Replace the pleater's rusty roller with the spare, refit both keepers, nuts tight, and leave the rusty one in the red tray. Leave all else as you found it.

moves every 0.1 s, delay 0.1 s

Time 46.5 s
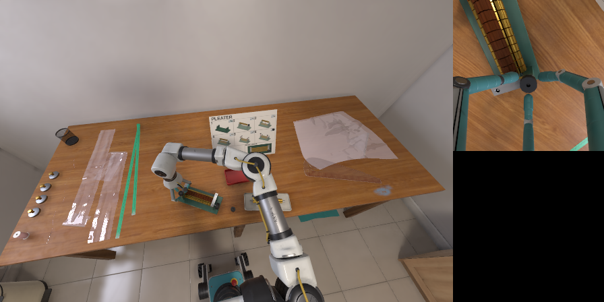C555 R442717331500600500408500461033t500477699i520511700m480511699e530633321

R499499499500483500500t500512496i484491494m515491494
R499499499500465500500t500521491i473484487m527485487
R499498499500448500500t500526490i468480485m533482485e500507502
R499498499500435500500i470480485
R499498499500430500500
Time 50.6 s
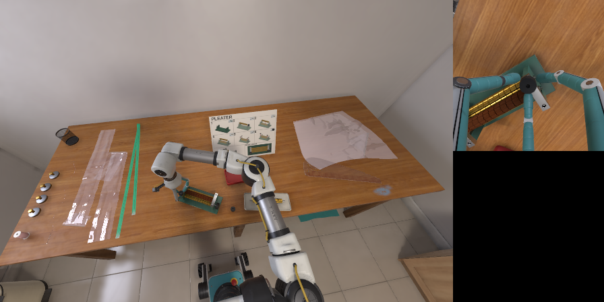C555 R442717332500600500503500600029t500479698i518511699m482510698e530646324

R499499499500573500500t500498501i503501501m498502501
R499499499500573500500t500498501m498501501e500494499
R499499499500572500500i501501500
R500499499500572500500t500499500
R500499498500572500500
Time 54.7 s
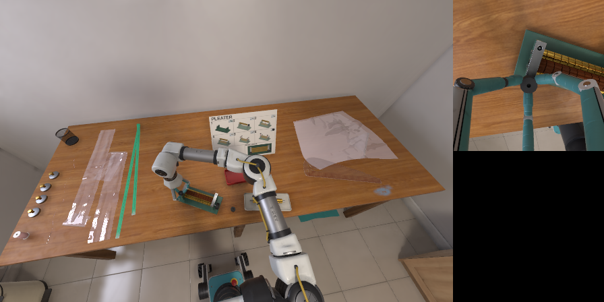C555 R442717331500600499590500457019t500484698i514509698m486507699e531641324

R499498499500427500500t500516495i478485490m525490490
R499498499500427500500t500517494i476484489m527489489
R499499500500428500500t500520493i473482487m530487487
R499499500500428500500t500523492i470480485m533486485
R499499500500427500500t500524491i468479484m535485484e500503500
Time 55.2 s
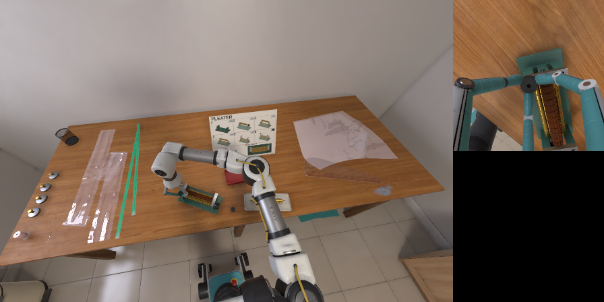C555 R442717331500600499577500564019t500484698i514509698m486508699e530644324

R499499500500427500500
R499498500500427501500
R498498499500428501500
R498498499500427500500
R498498499500427500500
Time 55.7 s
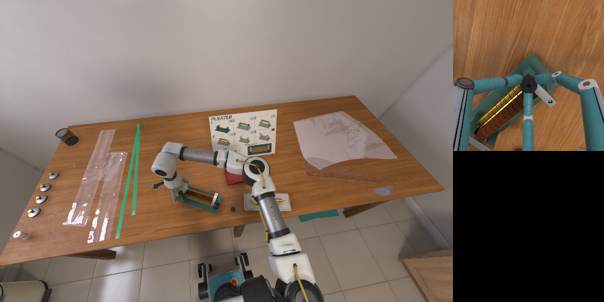C555 R442717331500600500484500599019t500484698i514509698m486507699e530646324

R498499499500431500500
R498499499500451500500m535487484
R498498499500473500500
hold
hold
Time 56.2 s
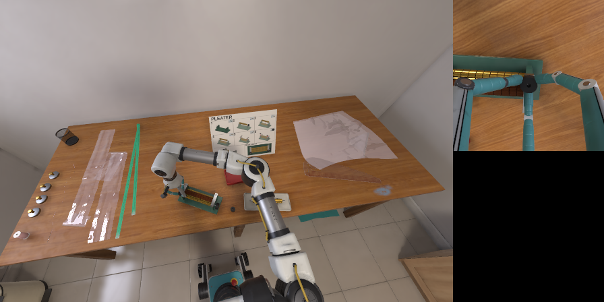C555 R442717332501600500428500570019t500484698i514508698m487508699e530647324

hold
hold
R498499498500502500500t500512496i483490493m518493493
R498499498500504500500t500499500i500500501m500500501
R498499498500509500500i501500500m499500500
R498499498500517500500t500499500i501501500m499501500
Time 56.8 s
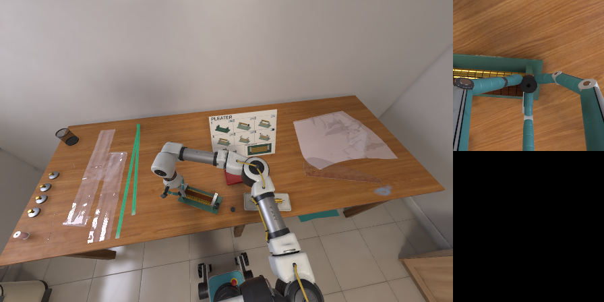C555 R441717331500600500430500571023t500481698i516509699m485508699e530647324

R499499498500535500500t500499499i502501499m499501499
R499499499500552500500t500498500i502502500m499501500
R500499499500565500500t500497500i503502500m498501500
R500499499500570500500t500499500
R500499499500572500500e501495500
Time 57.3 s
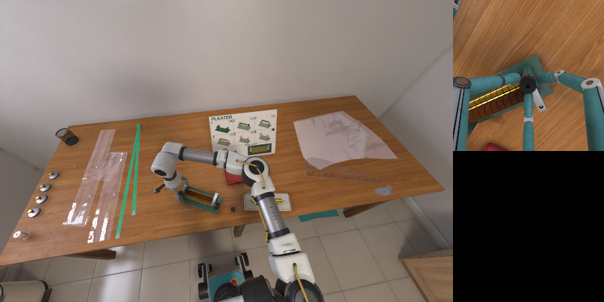C555 R441717331500600500483500598029t500478698i518511699m483510699e530646324

R499499499500572500500m498501500
R499499499500573500500t500498501i501501501m498501500
R499499499500573500500i502501501m498501500
R500499498500573500500t500497501m498501500
R500499499500572500500
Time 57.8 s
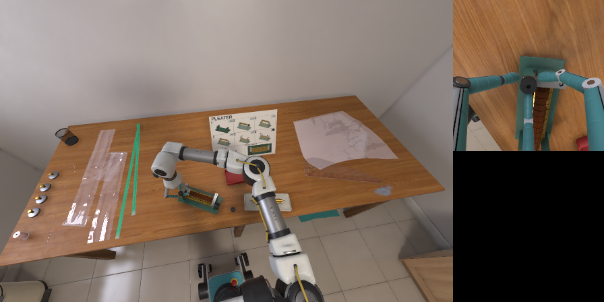C555 R441717331500600499582501557034t500477699i520512699m480512699e530644324

R500499499500572500500
R499499499500572500500
R499499498500573499500e499493498
R500499498500573499500
R500499499500573500500
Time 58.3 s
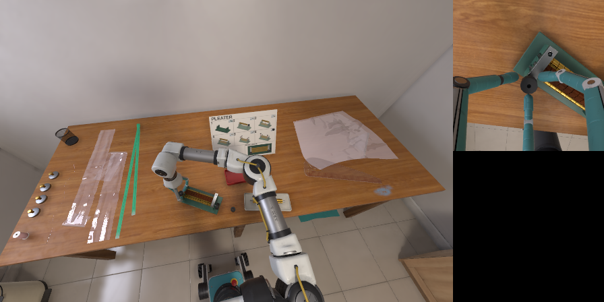C555 R442717331500600500591500458035t500476699i521512700m479512699e531641323

R499499499500572500500
R499500499500572500500
R499499499500572500500
R499499499500573500500
R500499499500573500500e498491498
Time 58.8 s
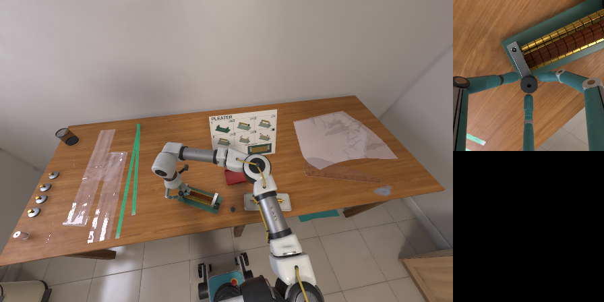C555 R442717331499600500520500402035t500476699i521512700m479512699e531639323

R500499498500573500500
R499499498500569500500
R499499498500549500500
R499499499500527500500
hold
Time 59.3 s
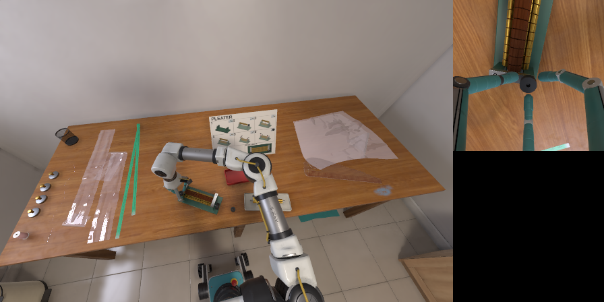C555 R442717331500600501433500426035t500476699i521512700m479512699e530635322

hold
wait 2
R500499499500498500500t500505500i495497500m504498500
R500499499500496500500t500510500i490494500m509495500
R500500499500491500500t500503500i499499500m501499500
R499500499500484500500t500506498i491495497m509495497
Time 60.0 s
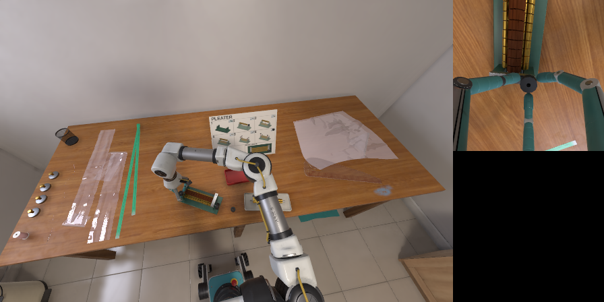C555 R442717331500600500432500426026t500481699i516510700m483510699e530635322

R499500499500466499500t500514494i480488491m519489492
R499499499500448499500
R499498499500435500500t500515495i480487491m520490492
R499498499500430500500t500515495i478485490m522490491
R500498499500428500500
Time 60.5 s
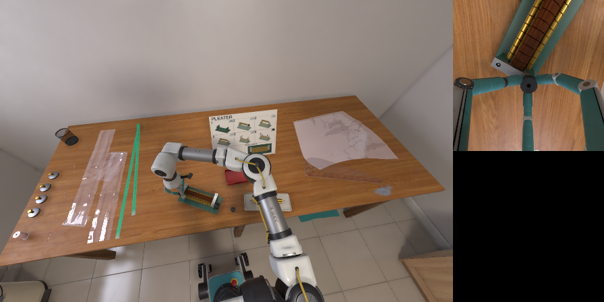C555 R442717331500600500488500401020t500484698i514509699m486507698e530638323

R500498499501427500500
R500498499501427500500t500517494i475483488m525489489
R500498499500427500500t500516494i477483489m523490490e500506501
R499498499500428500500t500515495i479484490m522491491
R499498499500428500500t500517494i476482488m525489489
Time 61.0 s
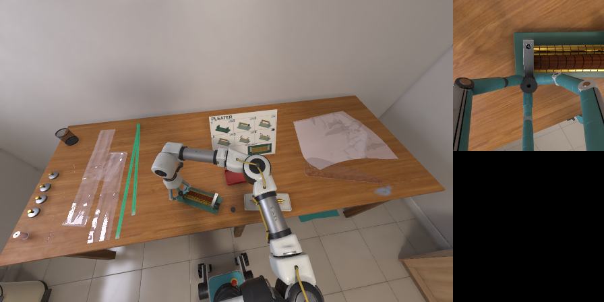C555 R442717331500600500573500431020t500484698i514509699m485507698e531640323

R499498499500428501500t500520493i472481486m529487487
R499497500500427501500t500522492i469479484m532485486
R499497500500427500500
R499497500501427500500i469478484m532486485
R499497499501428500500i470478484
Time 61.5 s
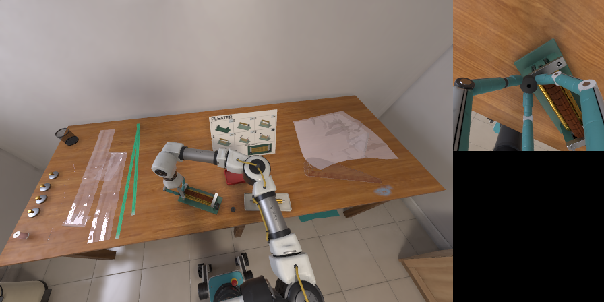C555 R442717331500600499593500538019t500484698i514509699m486507698e530644324

R499497499500428501500
R499497499500428500500
R498497500500427500500
R498497499500427500500e498500499
R498497499500427500500
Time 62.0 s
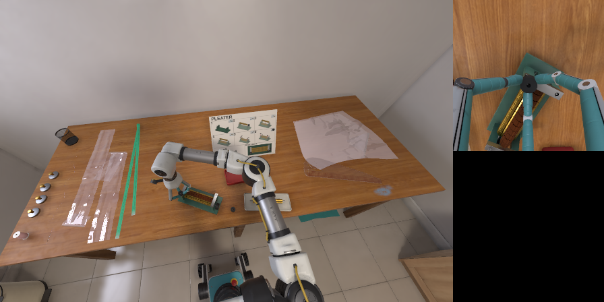C555 R442717331501600500525500597019t500484698i514509699m486507698e530645324

R498497499500427500500m532487486
R498499499500431500500
R498499499500451500500
R499499498500473500500
hold
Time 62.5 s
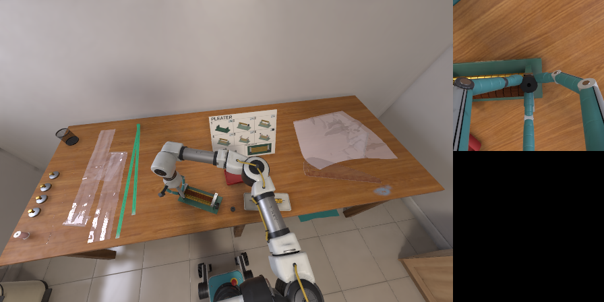C555 R441717332500600500431500572019t500484698i516507699m488508698e530646324

Ri467482484m529486487
R498499498
hold
R498496498
R498490498i466481483m528485487
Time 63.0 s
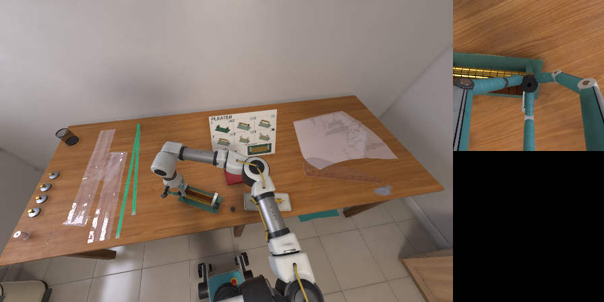C555 R441717332500600500427500569019t500484698i516507699m488508698e530646324

R499484495500506501500
R500481490500517501500
R502484479500532500500t500519494i470484486m524487489
R504489465500546500500t500514496i476488490m519490493
R505499452500555500500i475487489
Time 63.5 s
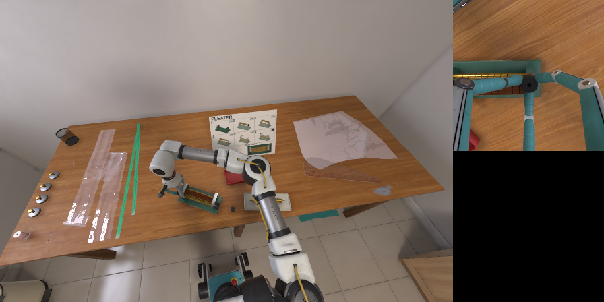C555 R442711328500600500444500583019t500484698i516508699m488508698e531643324

R506510445500559500500t500517494i471485487m522488490
R507523445499558500500t501520493i469483485m526486488
R506536450499555500500t501522492i466481483m529485486
R504545460499547500500
R503550471499538500500e496520502
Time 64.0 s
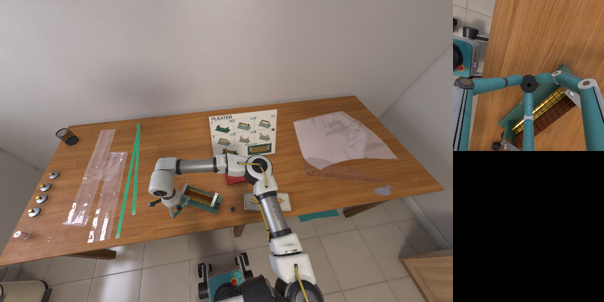C555 R445719308500600500521500598019t500484698i515508699m487508698e532645325

R502546482499527500500
R501538490500517500500
R500529496500509500500t501514495i474486488m520490491
R499521498500504500500t501514496i475487489m519491492
R500515499t501514496
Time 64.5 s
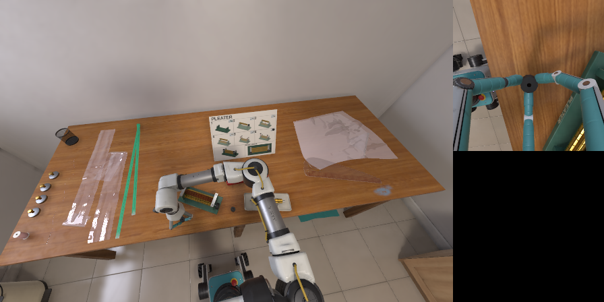C555 R446735301500600500551500586019t500484698i515508699m487508698e530651325

R500508499t501514496
hold
hold
R499500499t501511496i481490492m515493494
Rt500504499i493496498m505498498
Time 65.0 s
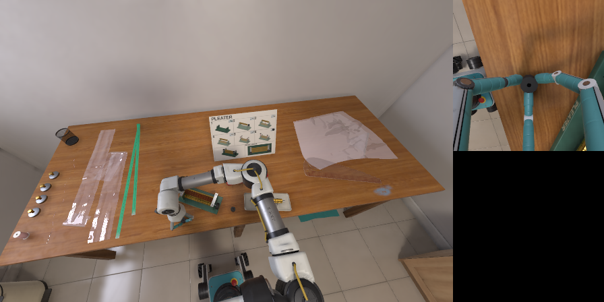C555 R446738301500600500551500586020t500484698i515508699m487508698e530652325

Rt500499500i501500500m499500500
Ri501500500m499500500
Rt500498500i501501500m499501500
Rt500498500i502501500m499501500
Rt500494500i505503500m495503500
Rt500494501i505503500m494503501
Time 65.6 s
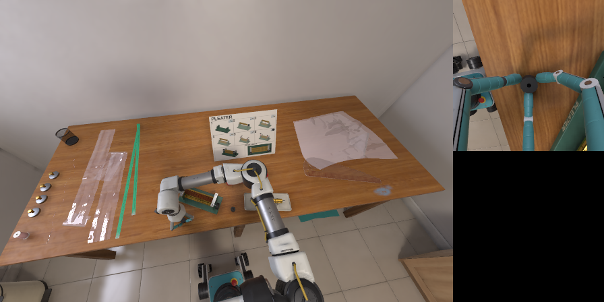C555 R446738301500600500551500586026t500480698i518510699m484509698e530653325

Rm495503501
Rt500498501m497502501
hold
Rt500499500
R500497499
R500491499m499500500
